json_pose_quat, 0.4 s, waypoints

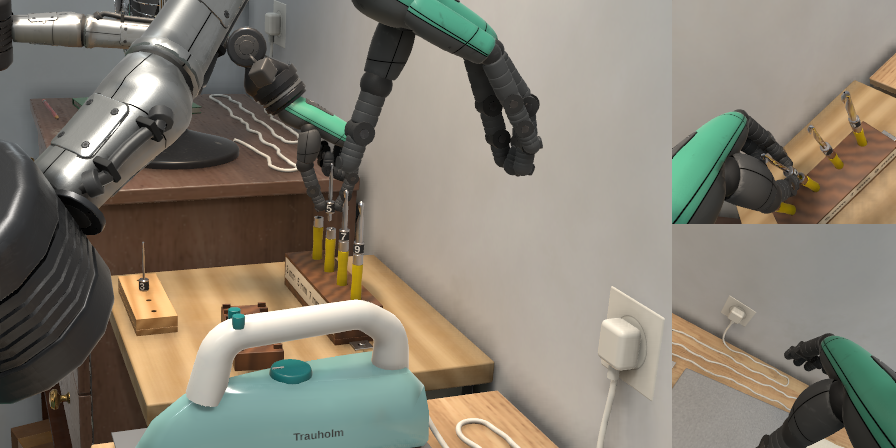R 597 -156 1140, 0 0 -100, 100 0 0, 96, tips 15 -12 123, 21 106 124, 4 106 125, -13 107 122, -28 104 102. L 653 396 941, 1 -11 -99, -99 14 -3, 2, tips 15 -35 124, 16 -58 125, 7 -45 63, -10 -43 56, -22 -41 51. Base. Camera 369 -830 1311, 22 93 -30, 97 -22 4
{"right": {"position": [0.597, -0.156, 1.140], "rotation": [0.000, -0.707, -0.707, 0.000], "gripper": 0.096, "thumb": [0.015, -0.012, 0.123], "index": [0.021, 0.106, 0.124], "middle": [0.004, 0.106, 0.125], "ring": [-0.013, 0.107, 0.122], "little": [-0.028, 0.104, 0.102]}, "left": {"position": [0.653, 0.396, 0.941], "rotation": [0.031, 0.653, -0.755, 0.045], "gripper": 0.002, "thumb": [0.015, -0.035, 0.124], "index": [0.016, -0.058, 0.125], "middle": [0.007, -0.045, 0.063], "ring": [-0.010, -0.043, 0.056], "little": [-0.022, -0.041, 0.051]}, "base": [0.000, 0.000, 0.000]}

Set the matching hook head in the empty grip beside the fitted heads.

{"right": {"position": [0.596, -0.156, 1.141]}, "left": {"position": [0.655, 0.397, 0.938], "rotation": [0.028, 0.654, -0.754, 0.045], "gripper": 0.000, "thumb": [0.016, -0.043, 0.122], "index": [0.017, -0.049, 0.123], "middle": [0.006, -0.045, 0.063], "little": [-0.021, -0.041, 0.052]}}
